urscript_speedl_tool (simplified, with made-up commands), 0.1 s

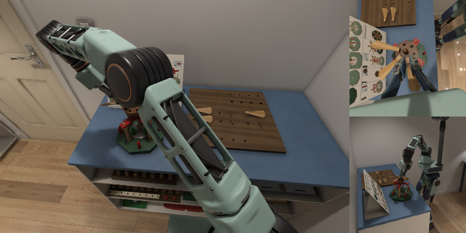R -205 447 483, 45 89 4, 13 -2 -99, 13. Base. Head 5 48. Camera 680, 0 74 67, 100 0 0

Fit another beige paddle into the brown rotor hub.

speedl(in_tool([-0.012, 0.001, 0.010, 0.00, 0.00, 0.00]), a=5)
rq_move(255)
set_base([0.000, 0.000, 0.00])
set_head([0.00, 0.00])
